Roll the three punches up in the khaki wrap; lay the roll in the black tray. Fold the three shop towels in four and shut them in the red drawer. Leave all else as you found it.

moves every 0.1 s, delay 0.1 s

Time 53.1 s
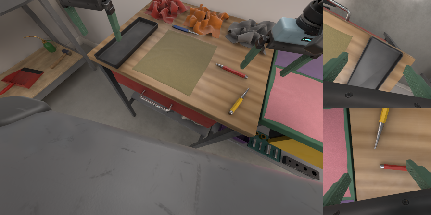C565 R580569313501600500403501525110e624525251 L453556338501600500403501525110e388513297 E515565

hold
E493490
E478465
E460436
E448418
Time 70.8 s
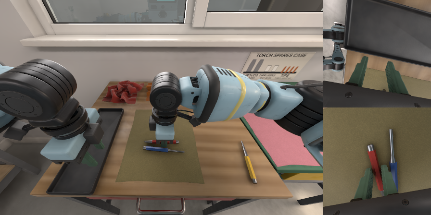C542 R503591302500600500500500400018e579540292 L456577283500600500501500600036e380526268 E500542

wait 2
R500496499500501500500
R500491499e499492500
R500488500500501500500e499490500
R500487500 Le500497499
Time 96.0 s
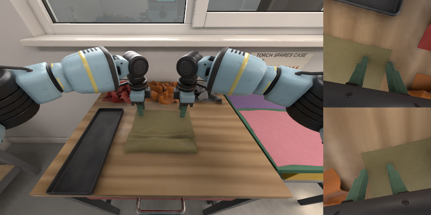C542 R523591338500600500500500400038e584535291 L479590340500600500500500600036e420533291 E500542

R500504500 L500504500
R500503500 L500503500
hold
hold
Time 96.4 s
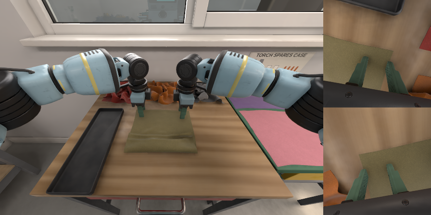C542 R523592338500600500500500400038e584536291 L479591340500600500500500600036e420534291 E500542

hold
R500501500
R500502500
hold
R500502500500500500497
R500502500500500500490
R500502501500500500505
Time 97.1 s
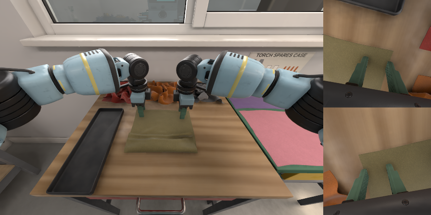C542 R523592338500600500500500400028e585536291 L479591341500600500500500600036e420534291 E500542

R500502501500500500509
R500502500
hold
hold
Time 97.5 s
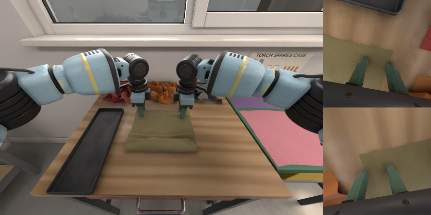C542 R523592338500600500500500400037e585536291 L479591340500600500500500600036e420534291 E500542

R500502499500500500496 L500502499500500500496
R500502498500500500490 L500502498500500500490
R500502498 L500502498
R500502498500500500494 L499502498499500500494
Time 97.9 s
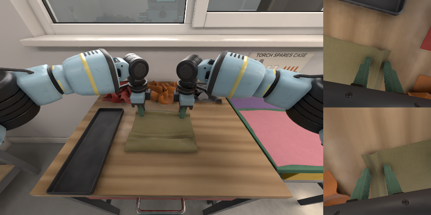C542 R523592337500600500500500400027e585536291 L479591340500600501500499600026e419533291 E500542

R500502498 L499502497
R501502498500501500496 L500502497500500500496
R501502498
R501502498499500500495 L500502498500500501495
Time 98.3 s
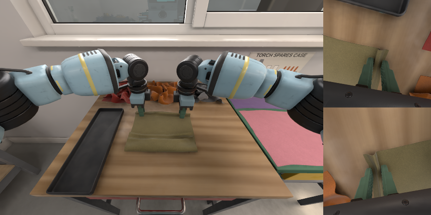C542 R523592336500600501499501400018e586536291 L479591339500600501500499600016e419533290 E500542

R500502498 L500502498
R500502498500500500496 L500502497499500500497
R500502497 L500502497
R501502498500500500497 L500502497500500500497
